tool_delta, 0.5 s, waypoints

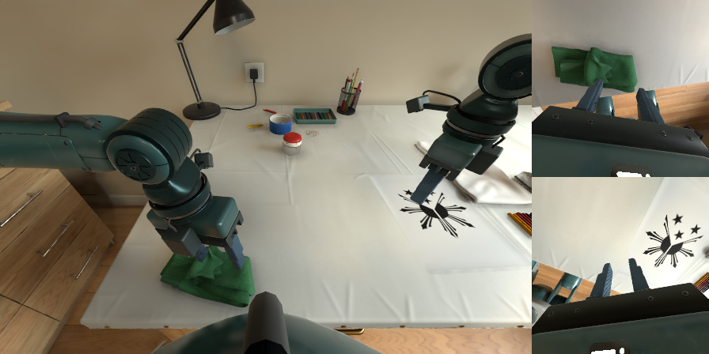R 290 273 270, -1 100 1, 77 0 64, 30. L -76 320 169, 18 98 -4, 94 -18 -27, 60. Base. Head 0 41. Camera 1157, 0 66 75, 100 0 0

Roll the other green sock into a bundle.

R500500500 L503562523520500500500 B500500500
